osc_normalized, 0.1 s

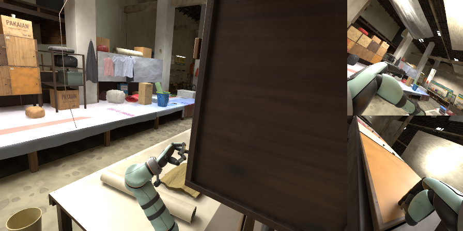R 322 -547 1580, -41 -90 17, 69 -18 70, 0, tips 17 37 68, 14 40 105, 5 37 62. L 409 268 1574, 62 -79 -4, -75 -57 -34, 81, tips 13 10 103, 18 -89 104, 3 -89 105. Camera -214 -361 1857, 95 -20 -25, -18 -98 9

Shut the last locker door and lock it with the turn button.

[-0.017, -0.017, -0.002, 0.007, 0.006, 0.001, 1.00, 0.000, 0.000, 0.000, 0.000, 0.000, 0.000, 0.000, 0.000, 0.000, 0.000, 0.000, 0.000, 0.000, 0.000, 0.000, -1.00, 0.000, 0.000, 0.000, 0.000, 0.000, 0.000, 0.000, 0.000, 0.000]
